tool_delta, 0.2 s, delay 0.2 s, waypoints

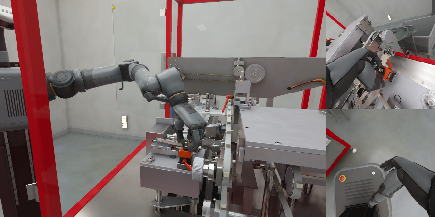R -760 875 682, 43 69 58, -3 66 -75, 96, tips 17 -13 122, 29 106 124, 6 107 125, -18 107 121. L 77 259 586, 0 100 1, -66 -1 75, 6, tips 14 -30 108, 25 -62 109, 6 -44 66, -13 -41 58. Camera 1356, 0 23 97, 100 -1 0

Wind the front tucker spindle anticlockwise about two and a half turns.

R500500500 L501503501500500412494t506481490i499519488m500500498r500499499
